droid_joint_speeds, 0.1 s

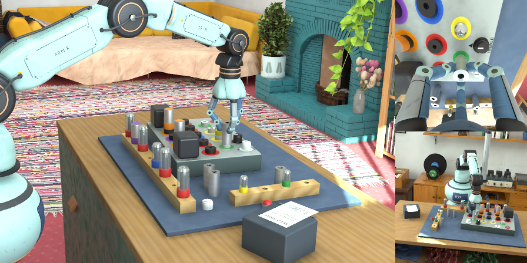R joints -12 55 51 0 69 47, 650 143 122, -1 1 -100, 82 -57 -2, 21, tips 0 -19 145, 16 10 145, -15 8 146. Torso joints 311. Base. Camera -61 -1370 646, 36 88 -31, 93 -37 1

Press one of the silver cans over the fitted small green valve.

[0.00, 0.02, 0.02, 0.00, -0.04, 0.00, 0.87, 0.000, 0.000, 0.000, 0.000, 0.000, 0.000, 0.000, 0.000, 0.000, 0.000, 0.000, 0.000, 0.00]
